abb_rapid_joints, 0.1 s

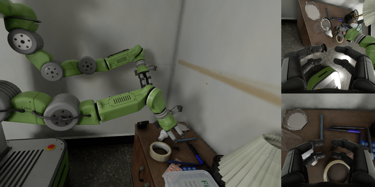R joints -7 27 36 41 21 -80 117, 773 -115 60, 59 4 -81, 7 -100 0, 15, tips 18 -16 131, 18 15 130, -18 15 130, -18 -15 130. L joints 7 36 54 24 86 -129 132, 683 118 212, 18 -60 -78, -22 -79 57, 29, tips 18 23 131, 18 -22 131, -18 -22 131, -18 22 131. Torso joints 234. Camera 459 -609 445, 23 92 -32, 97 -22 8
T_ROB_R: MoveAbsJ [-7.4,27.2,36.1,40.6,20.8,-80.0,116.5], vmax, fine, tool0;
T_ROB_R: g_MoveTo 15.0;
T_ROB_R: Set_thumb [18.4,-15.7,130.6];
T_ROB_R: Set_index [18.4,15.3,130.3];
T_ROB_R: Set_middle [-18.4,15.4,130.3];
T_ROB_R: Set_ring [-18.4,-15.2,130.5];
T_ROB_L: MoveAbsJ [7.3,35.9,54.1,23.7,85.8,-128.7,132.4], vmax, fine, tool0;
T_ROB_L: g_MoveTo 28.9;
T_ROB_L: Set_thumb [18.4,22.5,130.8];
T_ROB_L: Set_index [18.4,-22.4,131.0];
T_ROB_L: Set_middle [-18.4,-22.4,131.0];
T_ROB_L: Set_ring [-18.4,22.4,131.0];
Set_torso [234.2];

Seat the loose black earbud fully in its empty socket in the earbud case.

T_ROB_R: MoveAbsJ [-6.8,26.1,36.7,41.3,21.3,-80.3,115.9], vmax, fine, tool0;
T_ROB_R: Set_thumb [18.4,-16.3,130.3];
T_ROB_R: Set_index [18.4,15.0,130.1];
T_ROB_R: Set_middle [-18.4,15.0,130.1];
T_ROB_R: Set_ring [-18.4,-15.5,130.1];
T_ROB_L: g_MoveTo 28.7;
T_ROB_L: Set_thumb [18.4,22.3,130.7];
T_ROB_L: Set_index [18.4,-21.8,130.6];
T_ROB_L: Set_middle [-18.4,-21.8,130.6];
T_ROB_L: Set_ring [-18.4,21.8,130.6];
